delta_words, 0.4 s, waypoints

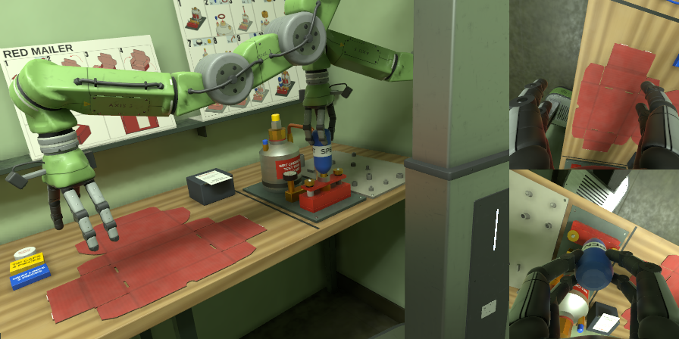R 153 265 1010, 0 100 1, -50 1 -87, 28, tips 19 -21 146, 18 23 146, -18 24 146, -18 -23 146. L -345 280 618, 0 100 0, -74 0 68, 126, tips 18 74 147, 18 -74 147, -18 -74 147, -18 74 147. Base. Camera 458, -4 31 95, 99 12 0

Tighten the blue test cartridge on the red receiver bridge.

R up 1 cw 53 close 15t500513495i500479492m500479492r500523492 L right 0 B500500500
